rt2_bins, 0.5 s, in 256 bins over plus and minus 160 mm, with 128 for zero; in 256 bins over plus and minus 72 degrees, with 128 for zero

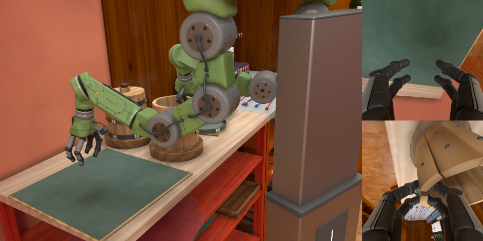R 501 -45 215, 31 -36 -88, 83 55 6, 6, tips 18 -11 146, 18 11 146, -18 11 145, -18 -11 146. L 493 420 138, 17 9 -98, -47 88 -1, 52, tips 19 34 146, 18 -34 147, -18 -34 146, -18 34 146. Base. Camera -606 755 643, 78 -53 -34, -57 -82 -5

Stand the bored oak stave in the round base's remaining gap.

0 127 128 121 128 128 128 255 128 128 128 128 128 128 128 128 128 128 128 128 128 128 128 128 128 128 149 128 128 128 128 128 128 128 128 128 128 128 128 128 128 128
